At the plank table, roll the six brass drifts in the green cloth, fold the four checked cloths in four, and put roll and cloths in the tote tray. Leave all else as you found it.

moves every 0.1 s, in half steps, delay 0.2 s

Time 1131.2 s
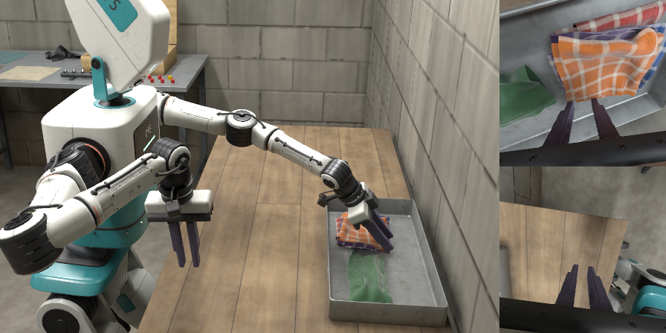C525 R470681518508599513401507509020e413631457 L597716597559580507516479597036e496646633

L497504494
L499504494500500502492
L500504496
hold
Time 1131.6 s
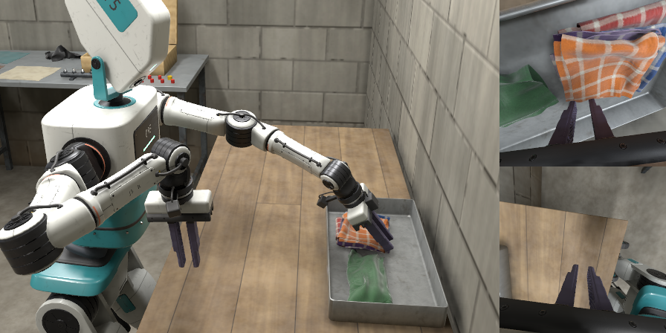C525 R470681518508599513401507509020e413631457 L596716596560580507516479597026e495647633

hold
L500494500
L500484500
L498470502
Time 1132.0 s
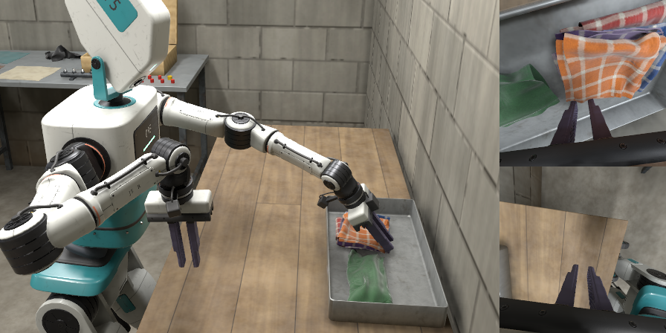C525 R470681518508599513401507509020e413631457 L596716596559580507516479597022e495647631

L496458502e509460527
L489450509496498504500
L481450512493496509500
L478450515491496509500
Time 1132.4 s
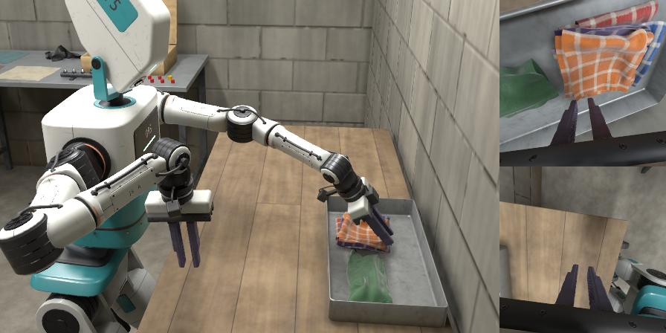C525 R470681518508599513401507509020e413631457 L596710596559580507516479597022e496642635

L474452517491496509500
L472452519493496509500
L468456520493496511500
L460464521493496511500
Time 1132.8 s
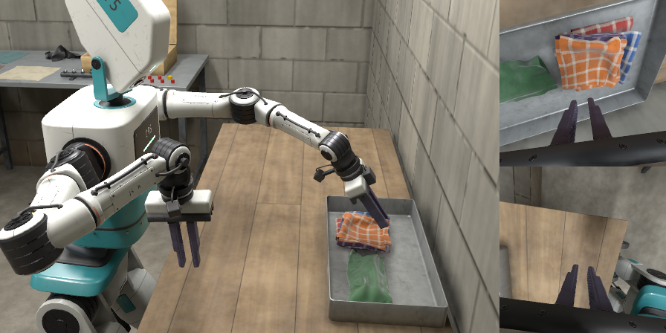C525 R470681518508599513401507509020e413631457 L592700599555583505514485598022e498633645

L454472523493496511500
L453476526495498513500
L453478526495498513500e491472547
L452480524495498513500
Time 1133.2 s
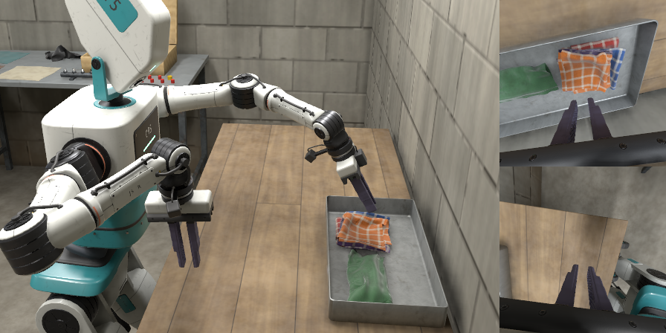C525 R470681518508599513401507509020e413631457 L583691604548588501512492599022e498626657

L452478524495498511500
L452478524495498511500
L456480521495496511500
L468486516497498508500
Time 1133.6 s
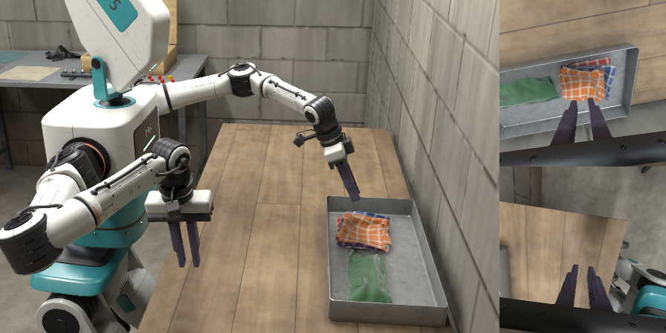C525 R470681518508599513401507509020e413631457 L572686610540592499511497599022e496621668

L479490510499500506500
L491496505
hold
L500502500
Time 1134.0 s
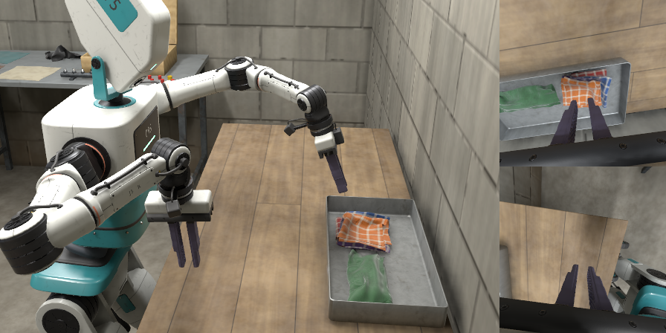C525 R470681518508599513401507509020e413631457 L564682613535594497510500600022e494619674

hold
R500500500500500500540 L496500502500498502540
R500500500500500500540 L483498512500498502540
R500500500500500500540 L469494524500500504540
R500500500500500500540 L452490538501502506540
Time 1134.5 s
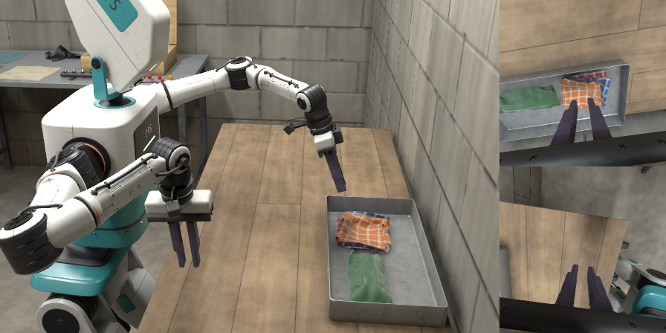C525 R470681518508599513401507509020e413631457 L564682614534594497509500600022e494619675

R500500500500500500538 L439486545499500508540e474488557
L433486548499500508540e469484560
L431488548501500510528
L431488550501500510500
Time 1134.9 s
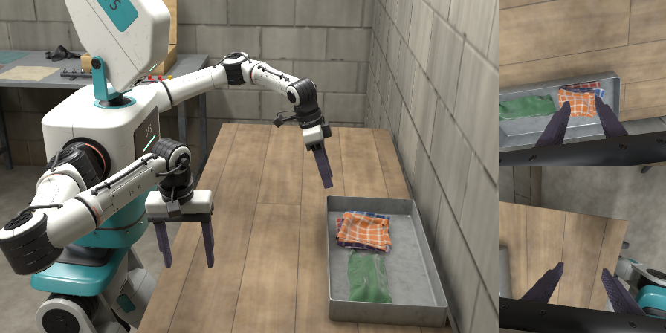C525 R470681518508599513401507509090e413631457 L554680621530595497509500600062e490617685

L431488550501500510500
L431490550501500510500
L431492548501500510500
L429494546501500510500e459498545
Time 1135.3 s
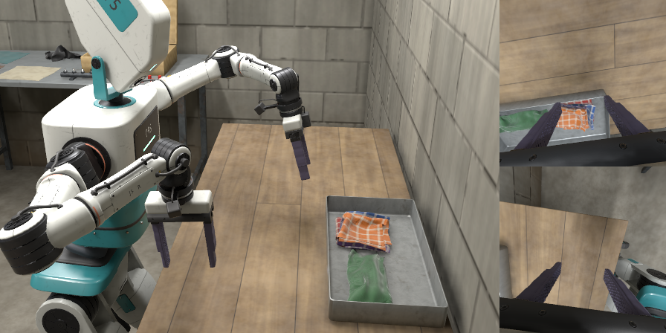C525 R470681518508599513401507509090e413631457 L539677632525597497509500600090e482616698

L427496547501500508500
L429498545501500508500
L429500545501500508500
L429500545503500508500
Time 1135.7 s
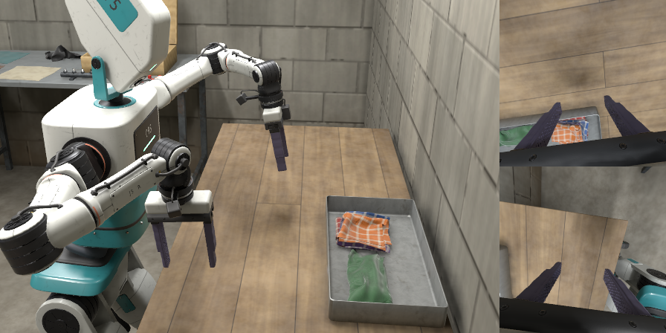C525 R470681518508599513401507509090e413631457 L523676643519598498510501600090e473617709

L428500543501500508500
L434500540501500508500
L442500537501500508500
L453500530501500506500
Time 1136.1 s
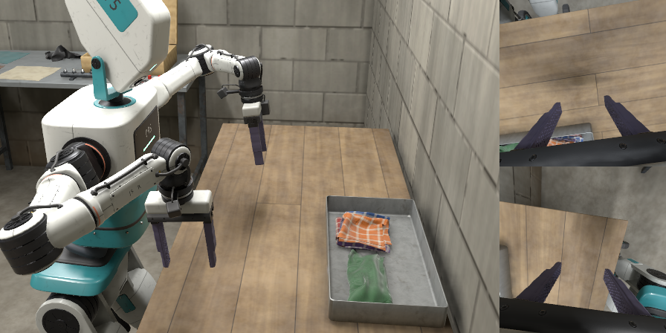C525 R470681518508599513401507509090e413631457 L507676653514599498510501600090e462621719

L462500522501500506500
L470500518
L477500513
L487500508502500502500
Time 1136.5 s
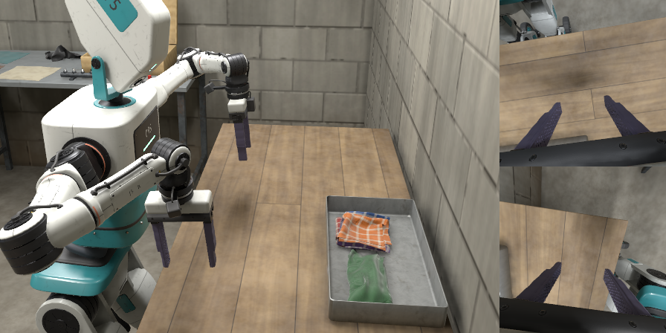C525 R470681518508599513401507509090e413631457 L497676659511599498510501600090e453625724

hold
hold
hold
hold
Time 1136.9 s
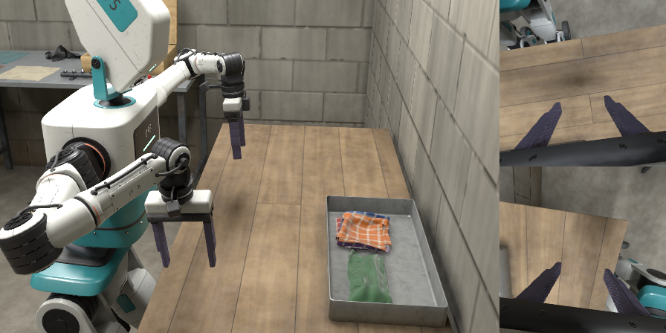C525 R470681518508599513401507509090e413631457 L493676661509600499510500600090e451626726

hold
hold
hold
hold
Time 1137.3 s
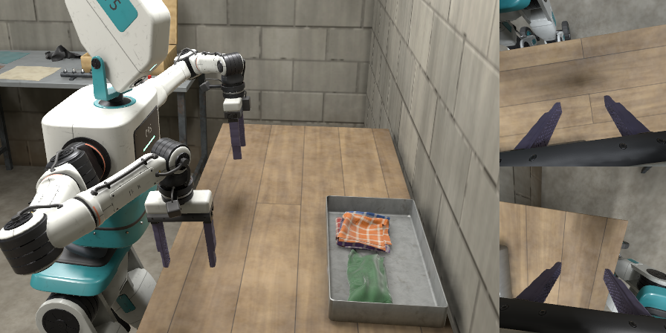C525 R470681518508599513401507509090e413631457 L493676661509600499510500600090e451626725

hold
hold
hold
hold
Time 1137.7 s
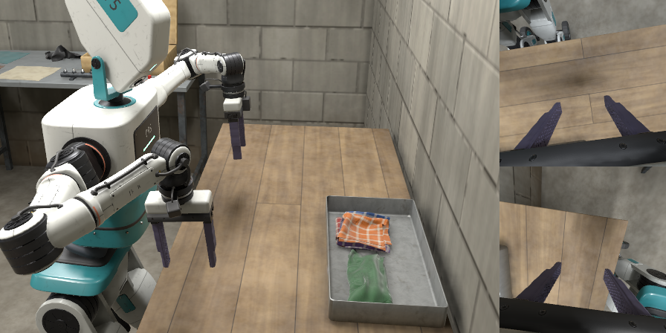C525 R470681518508599513401507509090e413631457 L493676661509600499510500600090e451626725

done
